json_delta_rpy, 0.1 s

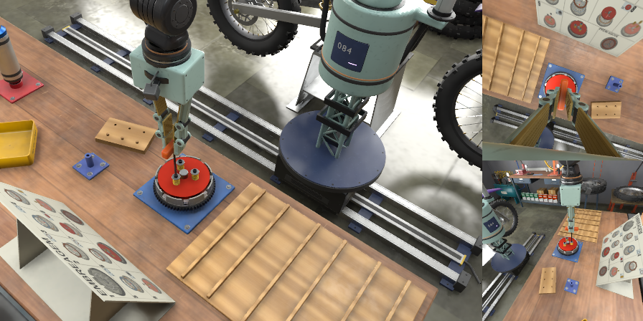R 957 -46 213, 0 0 -100, 20 -98 0, 16. Base. Camera 1454 472 960, -55 -37 -75, -61 79 6

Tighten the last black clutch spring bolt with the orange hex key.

{"arm": {"position": {"x": 0.6, "y": 0.0, "z": 1.0}, "grip": 0.01}}
